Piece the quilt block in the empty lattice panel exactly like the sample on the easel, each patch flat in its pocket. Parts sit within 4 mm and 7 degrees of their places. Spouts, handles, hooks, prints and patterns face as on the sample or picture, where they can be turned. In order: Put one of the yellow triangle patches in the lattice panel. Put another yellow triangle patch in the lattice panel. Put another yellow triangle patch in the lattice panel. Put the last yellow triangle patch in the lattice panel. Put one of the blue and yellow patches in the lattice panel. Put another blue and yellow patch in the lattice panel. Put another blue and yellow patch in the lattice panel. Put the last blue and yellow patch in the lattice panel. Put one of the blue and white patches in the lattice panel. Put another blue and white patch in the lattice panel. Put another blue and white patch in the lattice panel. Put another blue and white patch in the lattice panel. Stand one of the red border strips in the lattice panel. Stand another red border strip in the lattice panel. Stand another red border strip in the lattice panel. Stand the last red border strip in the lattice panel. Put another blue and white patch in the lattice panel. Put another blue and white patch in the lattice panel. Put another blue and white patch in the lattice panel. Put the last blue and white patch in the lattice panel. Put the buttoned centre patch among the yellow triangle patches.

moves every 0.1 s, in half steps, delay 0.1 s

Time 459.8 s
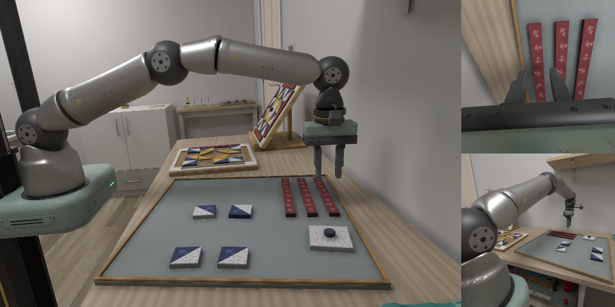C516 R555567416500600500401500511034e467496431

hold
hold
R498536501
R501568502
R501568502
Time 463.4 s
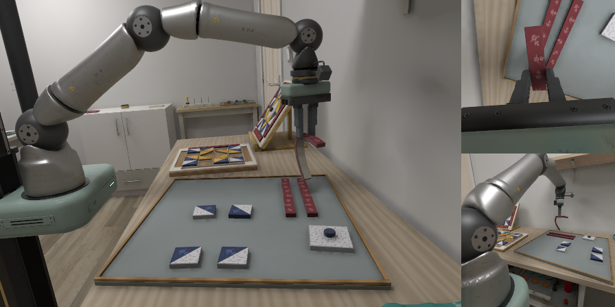C516 R545546434500600500406500467023e455475438

R458496519500462500500
R458498519500464500500
R459498521501464502500
R457498522501462502500
R457500522500462500500
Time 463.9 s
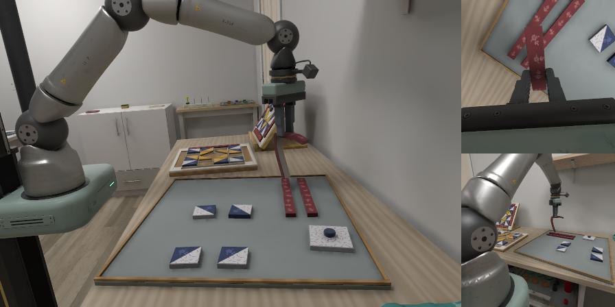C516 R533545440500600500423500436023e446463438

R455500523500464500500
R458498524500464500500
R459498525500462500500
R457498526500462500500
R457500526498464501500
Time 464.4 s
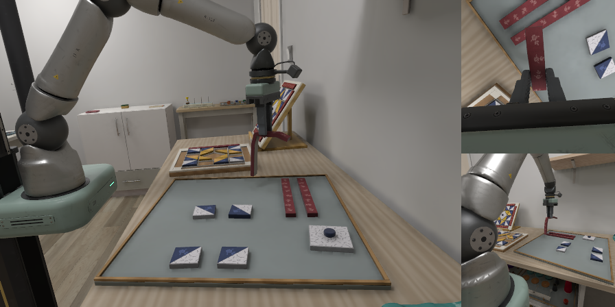C516 R521545446501600500452500413023e436455438

R458500528499464503500
R456500529501462502500
R453498528500462500500
R453496528500464500500
R454498530500464500500
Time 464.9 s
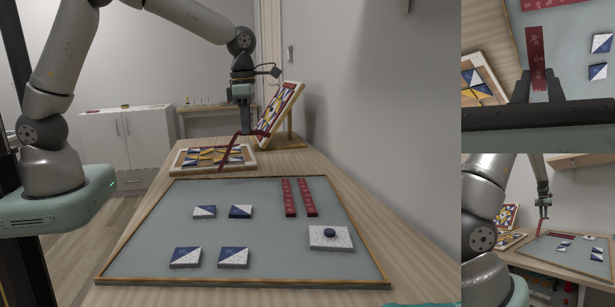C516 R509545454500600500486500401023e428449439

R453498528501464502500
R452498529501464502500
R452498529500464500500
R449496528500464500500
R449496528500464500500
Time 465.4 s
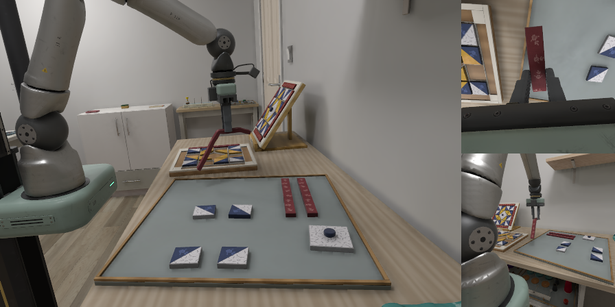C516 R496544462500600500521500402023e418444440

R451496527500464500500
R451496527501464502500
R452498524501464502500
R452498524500464500500
R450498525500464500500
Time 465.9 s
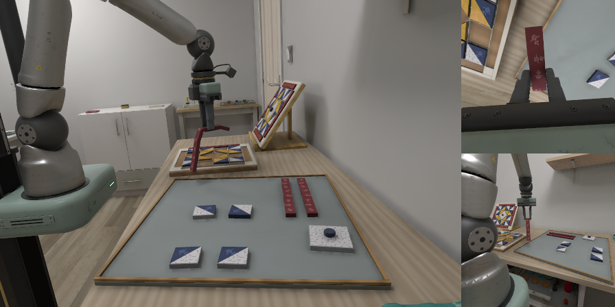C516 R482543469500600500553500415023e408440442

R452498524500464500500
R454498525500464500500
R458500528500464500500
R459502530501466502500
R459504530499466503500
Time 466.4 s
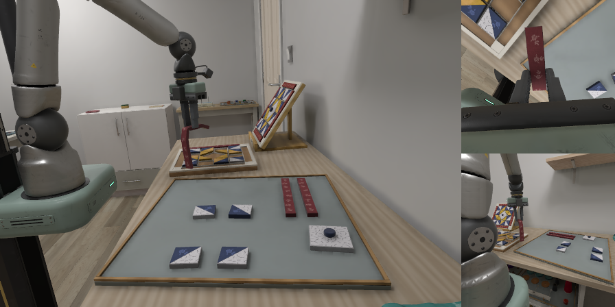C516 R469543476501600500579499439023e398438444

R459504532500464500500
R461504535500462500500
R464504536500462500500
R471508542500466500500
R476510544500468500500
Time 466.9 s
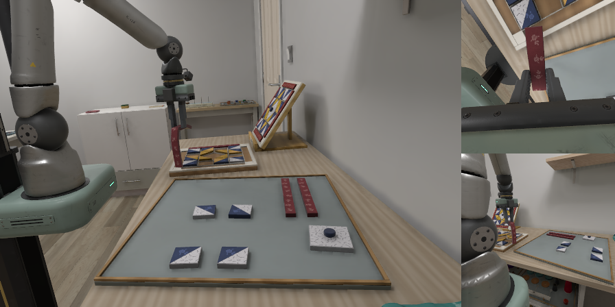C516 R458544486500600500596500470023e392437446

R477512546501468502500
R474512549501468502500
R478516552500474500500
R487520554500482500500
R493524556
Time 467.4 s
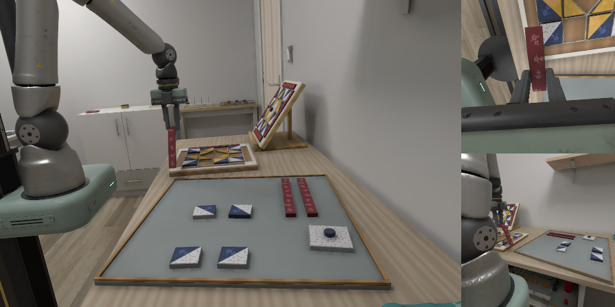C516 R451547499500600500600500500023e396437448

R496528559
R497532561
R500534562e562524525
R499536560
R498538558
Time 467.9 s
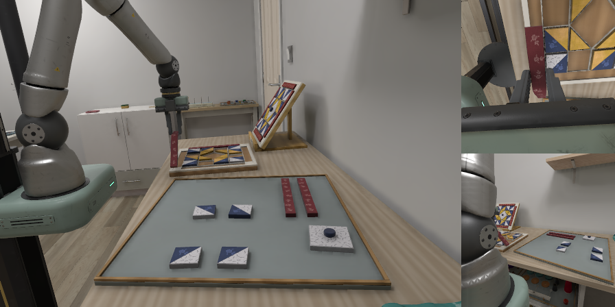C516 R450555515500600500600500503023e412442454

R500540557
R501542555
R497540547
R498536543
R499532536
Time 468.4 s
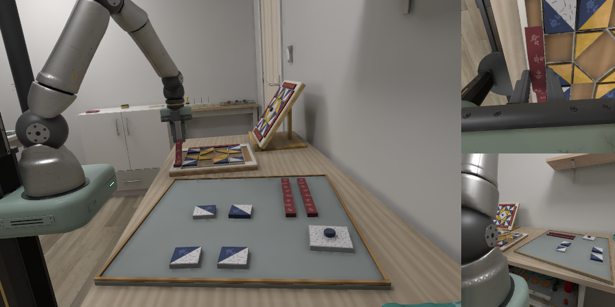C516 R449567531500600499600501503023e424451465

R499530527
R499522518
R500516509
R500508504
hold
